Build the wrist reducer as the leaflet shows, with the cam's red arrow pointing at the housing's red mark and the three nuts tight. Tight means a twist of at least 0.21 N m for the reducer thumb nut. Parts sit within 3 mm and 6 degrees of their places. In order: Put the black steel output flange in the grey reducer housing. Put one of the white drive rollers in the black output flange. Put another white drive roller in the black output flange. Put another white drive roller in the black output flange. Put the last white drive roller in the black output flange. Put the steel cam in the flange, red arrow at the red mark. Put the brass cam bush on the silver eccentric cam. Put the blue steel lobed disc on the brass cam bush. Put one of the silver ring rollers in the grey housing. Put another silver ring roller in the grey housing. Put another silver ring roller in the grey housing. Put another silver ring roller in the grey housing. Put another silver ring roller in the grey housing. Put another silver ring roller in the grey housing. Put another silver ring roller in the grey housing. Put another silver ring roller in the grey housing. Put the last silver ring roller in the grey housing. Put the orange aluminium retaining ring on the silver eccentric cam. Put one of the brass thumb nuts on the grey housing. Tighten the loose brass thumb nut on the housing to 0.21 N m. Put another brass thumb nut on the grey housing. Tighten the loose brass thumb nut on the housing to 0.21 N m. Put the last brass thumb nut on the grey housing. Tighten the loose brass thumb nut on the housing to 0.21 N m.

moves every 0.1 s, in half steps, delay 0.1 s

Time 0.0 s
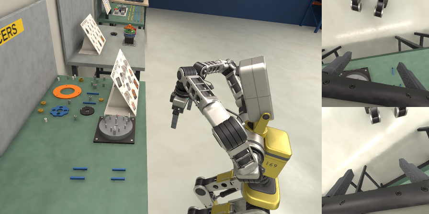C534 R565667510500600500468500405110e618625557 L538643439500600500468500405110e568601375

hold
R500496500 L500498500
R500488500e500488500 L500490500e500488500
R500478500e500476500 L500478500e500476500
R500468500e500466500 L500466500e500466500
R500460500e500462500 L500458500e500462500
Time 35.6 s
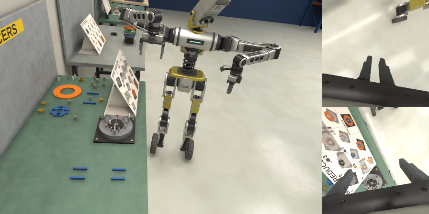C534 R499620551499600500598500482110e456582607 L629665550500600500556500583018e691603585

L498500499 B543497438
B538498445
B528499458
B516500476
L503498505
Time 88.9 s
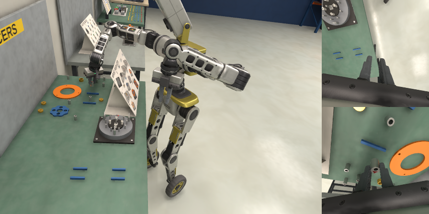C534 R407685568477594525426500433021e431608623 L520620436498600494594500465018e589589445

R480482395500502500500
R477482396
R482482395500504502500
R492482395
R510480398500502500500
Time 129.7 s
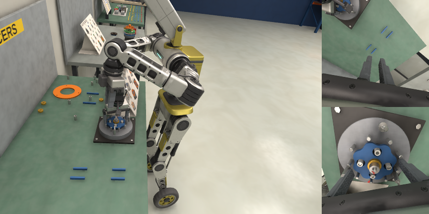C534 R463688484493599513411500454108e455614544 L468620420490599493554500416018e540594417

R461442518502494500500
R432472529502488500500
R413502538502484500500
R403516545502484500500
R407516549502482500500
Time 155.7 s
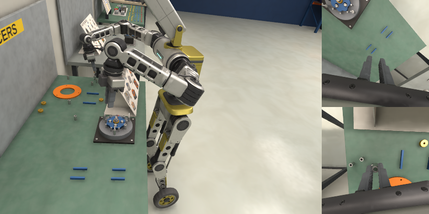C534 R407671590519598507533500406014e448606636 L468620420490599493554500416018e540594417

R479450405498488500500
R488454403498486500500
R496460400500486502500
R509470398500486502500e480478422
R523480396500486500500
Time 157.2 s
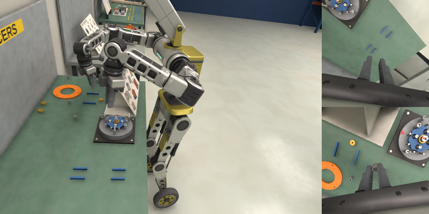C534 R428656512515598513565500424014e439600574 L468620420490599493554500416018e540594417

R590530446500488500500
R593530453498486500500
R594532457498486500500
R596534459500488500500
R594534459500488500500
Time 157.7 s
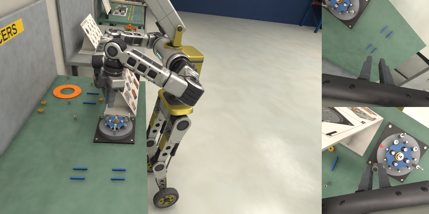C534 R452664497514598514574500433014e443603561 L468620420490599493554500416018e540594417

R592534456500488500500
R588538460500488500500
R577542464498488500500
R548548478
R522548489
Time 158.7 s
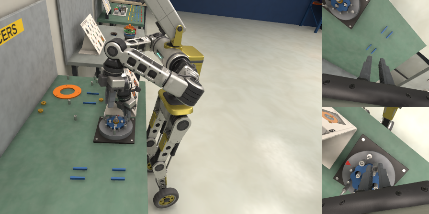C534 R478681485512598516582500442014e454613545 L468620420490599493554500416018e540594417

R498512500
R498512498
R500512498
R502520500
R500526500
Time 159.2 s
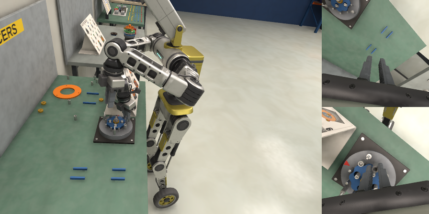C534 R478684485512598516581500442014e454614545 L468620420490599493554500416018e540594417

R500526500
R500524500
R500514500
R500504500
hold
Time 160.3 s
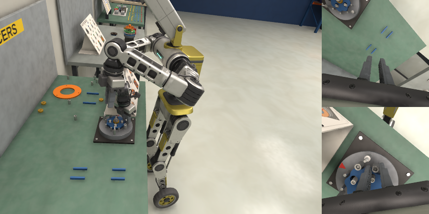C534 R478690485512598516582500442020e455618544 L468620420490599493554500416018e540594417

R500456500
R487436504500502500500e488458510
R464434512502506498500
R436444520502512498500
R413462526502516498500
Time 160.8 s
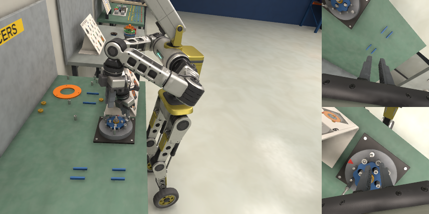C534 R475678486512598516580500441020e453610547 L468620420490599493554500416018e540594417

R402474530502518498500
R399476532502518498500
R399476532502518498500
R399476532502518498500
R399476534502518498500
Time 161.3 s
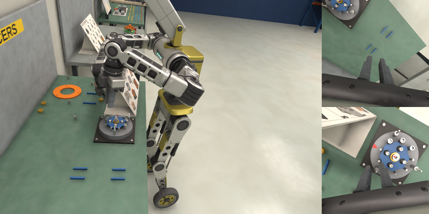C534 R450670494516597515570500428020e445607557 L468620420490599493554500416018e540594417

R402478539502518498500
R407482547502518498500
R413486561502518498500
R421490572502518498500
R430494582502518498500
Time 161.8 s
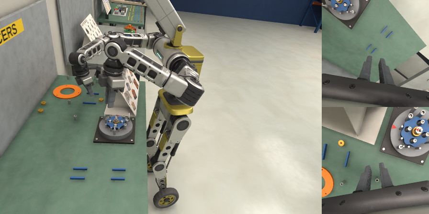C534 R424664506521597514557499417020e442606564 L468620420490599493554500416018e540594417

R435498587500518498500
R441500590500518498500
R443500590502518498500
R445500590502518498500
R448502593502518498500e493498554
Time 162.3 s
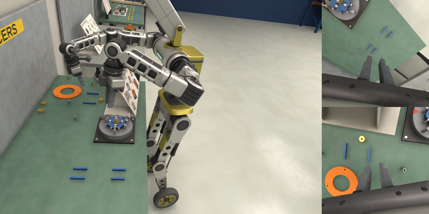C534 R406664529525596511542499409020e437606580 L468620420490599493554500416018e540594417

R453508598502518498500e495498556
R463512599502518498500e496500560
R475518601501518496500
R489524602501520496500
R503530602500520498500
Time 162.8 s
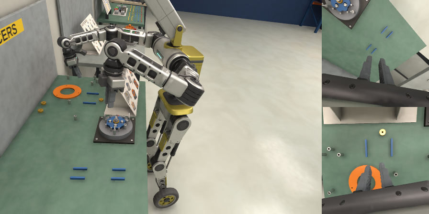C534 R395666556529595507526500403020e435607596 L468620420490599493554500416018e540594417

R511534603500518498500
R514534602500516498500
R514534600501518496500
R516536600501518496500
R516536602501518496500
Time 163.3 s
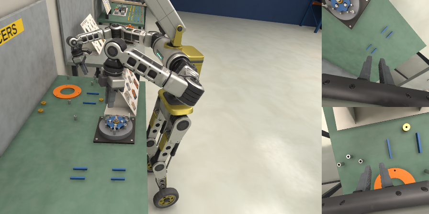C534 R397675583532595502508499400020e440610620 L468620420490599493554500416018e540594417

R516534602500518498500
R515538583502514498500
R518544554502510498500
R514536527
R507518509
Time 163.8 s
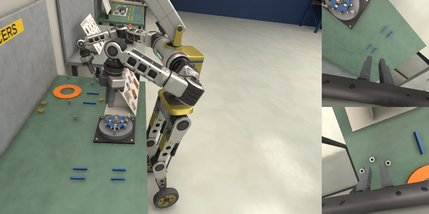C534 R402685606534594498494500400020e447614634 L468620420490599493554500416018e540594417

hold
hold
hold
R506516501500500500512
R512534502e502508502
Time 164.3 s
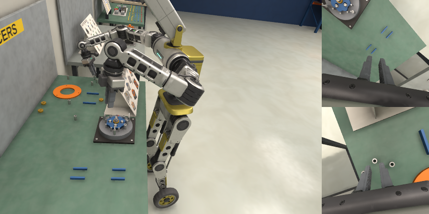C534 R403688607534594498494500400025e447615635 L468620420490599493554500416018e540594417

R514542502e500508500
R512538500
R512534500
R510528500
R506516501
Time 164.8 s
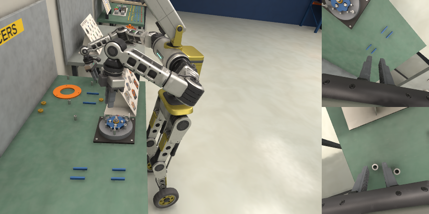C534 R406698607534594498494500400032e448618635 L468620420490599493554500416018e540594417

hold
hold
hold
R498500500500500500468
hold
hold
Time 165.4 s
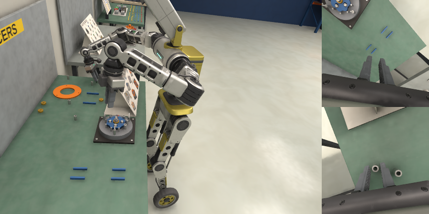C534 R406699608534594498494500400015e448619635 L468620420490599493554500416018e540594417

hold
R496484499
R486458500
R480442487500502500500
R484440461500504500500
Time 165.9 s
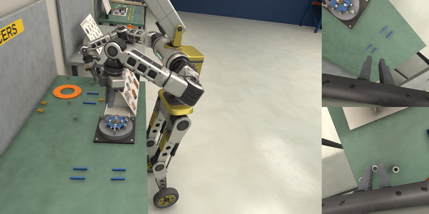C534 R404694607534594498493500400015e448617635 L468620420490599493554500416018e540594417

R491452430500508500500
R499468409500510500500
R503478397500512500500
R505480393500512500500
R505482393498512500500e476490449
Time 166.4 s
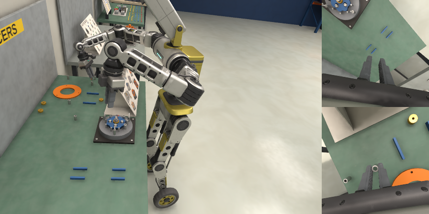C534 R403684586534594495485500401015e443614628 L468620420490599493554500416018e540594417

R505482393498512500500
R507482394500512500500
R513482395500512500500
R521482396500512500500
R531482400498512500500
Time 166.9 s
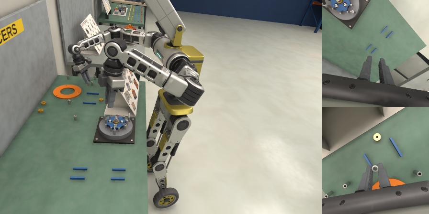C534 R406679557533594492474501403015e438612613 L468620420490599493554500416018e540594417

R541484401498512500500
R548486405500512500500e493488458
R554486408500512500500e497486459
R557486410500512500500e497486457
R557486412500512500500
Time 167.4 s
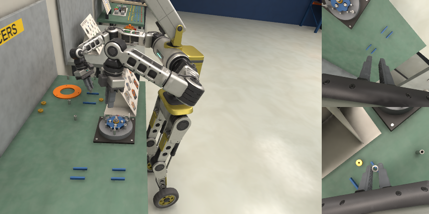C534 R418675531532594488463501407015e435610601 L468620420490599493554500416018e540594417

R557486412500510500500
R557488412498510500500
R559486410498512500500
R559486410500512500500
R557486410500512500500
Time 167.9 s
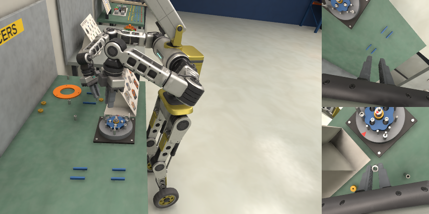C534 R434671507531594484454500411015e436608586 L468620420490599493554500416018e540594417

R557486410500512500500
R557486410498512500500
R549504425498512500500
R535534449500510500500e517510456
R519554471500508500500
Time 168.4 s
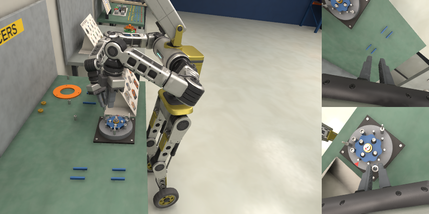C534 R449670485529594481444501417015e440607568 L468620420490599493554500416018e540594417

R506558489
R500546498
hold
R500504500
hold
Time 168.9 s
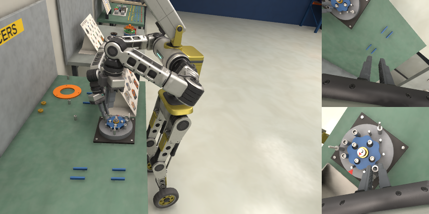C534 R450681483529594481442501418015e442613563 L468620420490599493554500416018e540594417

hold
R496506501
R496512501
R498514500
R500514500
R500520500
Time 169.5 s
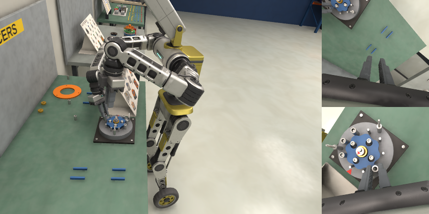C534 R450683483528594481442501418015e442614563 L468620420490599493554500416018e540594417

R498526500
R498526500
R500524500
R500514500498500502500
hold
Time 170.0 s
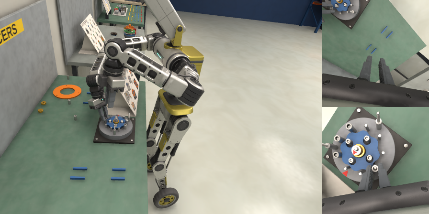C534 R450689483529594481442501418014e443618562 L468620420490599493554500416018e540594417

hold
R498504502500500500510
R498504502500500500506
R498498502
R498472502
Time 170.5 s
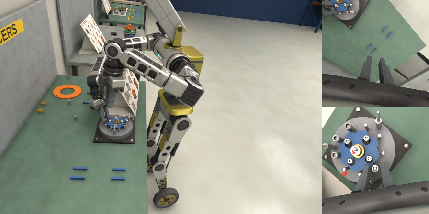C534 R450689482528594480442500418021e443618562 L468620420490599493554500416018e540594417

R493446503
R479440517501494504500
R460452534504490513500
R437476552507484519500
R420496566510480524500
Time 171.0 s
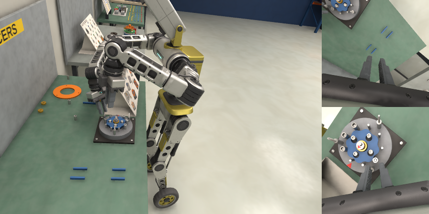C534 R445678486524595482445498416020e441611566 L468620420490599493554500416018e540594417

R413506571510480524500
R411506570510480526500
R411506572510478526500
R413504571510478526500e492480535
R411504570510480526500e494476534
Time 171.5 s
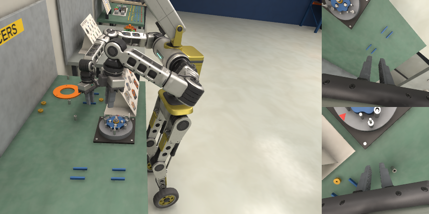C534 R422679505504600493463495407020e438606576 L468620420490599493554500416018e540594417

R412504569510480528500e494484534
R412502569512480528500
R414504569512480526500
R416508565510480526500
R426516557508480526500
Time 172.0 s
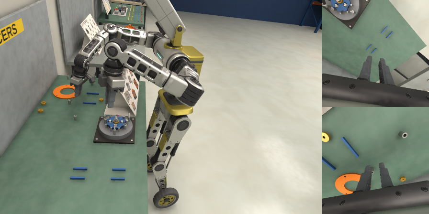C534 R398680523479598502482498402020e436602585 L468620420490599493554500416018e540594417

R450532534505486519500
R474546512502492511500
R490534500
hold
hold
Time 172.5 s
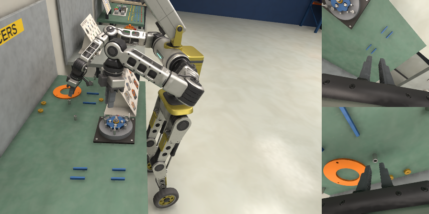C534 R386688531466594502494500400020e436606588 L468620420490599493554500416018e540594417

R502500500
R500504500500500500512
R494518501
R488534502
R483540503
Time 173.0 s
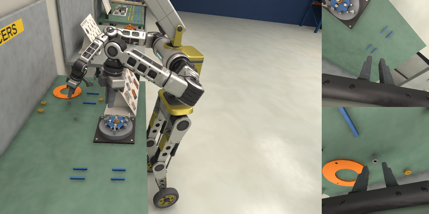C534 R386689531466594502494500400032e436608588 L468620420490599493554500416018e540594417

R485538504
R488534500
R490528500
R494516501
hold
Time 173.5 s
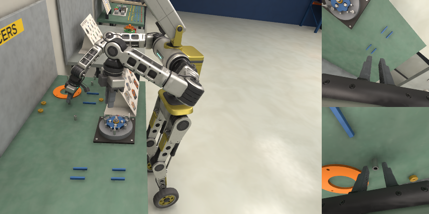C534 R382699532466594502494500400032e436615585 L468620420490599493554500416018e540594417

R500500500
hold
R500500500500500500468
hold
hold
hold
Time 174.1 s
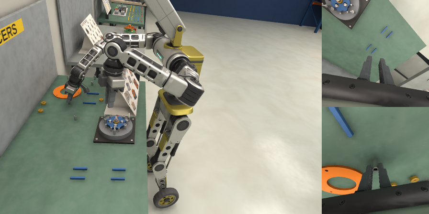C534 R382699532466594502494500400015e436615585 L468620420490599493554500416018e540594417

R502496500
R510470500
R519442495
R525420486
R527414474
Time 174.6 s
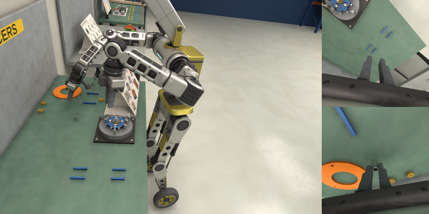C534 R385691531465594502494500400015e436611587 L468620420490599493554500416018e540594417

R525408460500498498500
R525406449500496498500
R523404445500496500500e511448467
R523406445500496500500
R521404445500496500500
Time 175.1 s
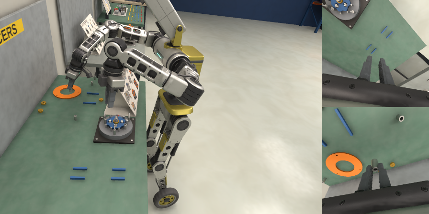C534 R392666519466594501496500400015e437597584 L468620420490599493554500416018e540594417

R523408445500496500500
R534414443500496500500
R549424439500496500500
R565444436500496500500
R579466438500496500500
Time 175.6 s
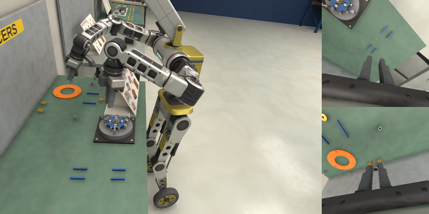C534 R402643504466594500500500400015e442587573 L468620420490599493554500416018e540594417

R591490442500496500500
R597510451500496500500
R597532463500496500500
R593550475500496500500
R585566490500496500500e507506481
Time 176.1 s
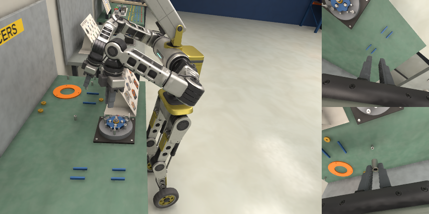C534 R426645491465594499503500400015e448583563 L468620420490599493554500416018e540594417

R579576501500496500500e505510485
R574582506500496500500e503518482
R572584508500496498500
R566582507
R558578506500498500500
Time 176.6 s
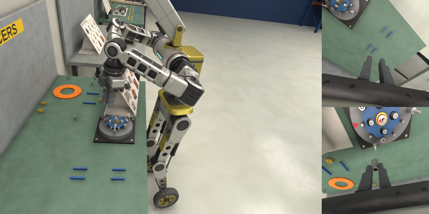C534 R447666491466594498507500400015e449587558 L468620420490599493554500416018e540594417

R536572504500498500500
R516560503
R504534501
hold
R500500500
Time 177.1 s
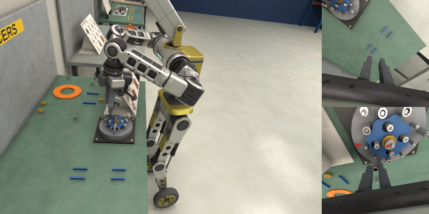C534 R454681492466594498508500400015e450595553 L468620420490599493554500416018e540594417

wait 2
R498506498
R496512497
R498514498
R498512500
R500518500
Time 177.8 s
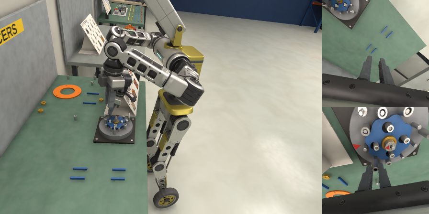C534 R453683492466594498508500400015e450596552 L468620420490599493554500416018e540594417

R500526500e496522499
R500528500e494530501
R498524500e493528503
R500514500e495518503
hold
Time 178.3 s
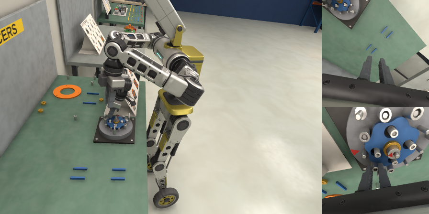C534 R453689492466594498508500400015e449602552 L468620420490599493554500416018e540594417

hold
hold
R500500500500500500510
R500500500500500500505
hold
hold
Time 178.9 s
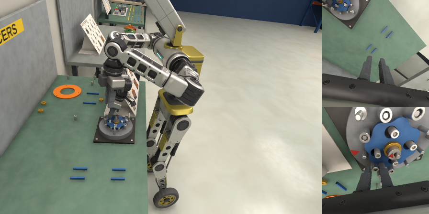C534 R453689492466594497508500400020e449603552 L468620420490599493554500416018e540594417

R500484500
R500456500
R484436497
R458434495500502500500
R431444491500504502500
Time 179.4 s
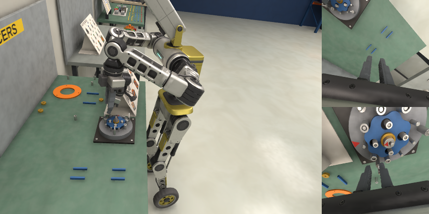C534 R451680491466594497508500400020e449598554 L468620420490599493554500416018e540594417

R409458487500506502500
R399468485500506502500
R395470485500508502500
R396472493499508504500
R396474505501506504500
